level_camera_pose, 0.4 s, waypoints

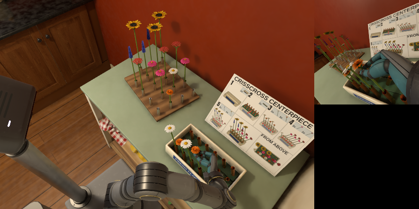R 161 850 354, -68 41 61, 68 3 74, 0, tips 14 32 105, 14 46 106, 5 37 57. Base. Camera 1017, -1 81 58, 100 1 0
R540713338432541561568503574000t500500500i500500500m500500500 B500500500

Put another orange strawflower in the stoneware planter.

R542720336432541561568504573000t499504498i500496499
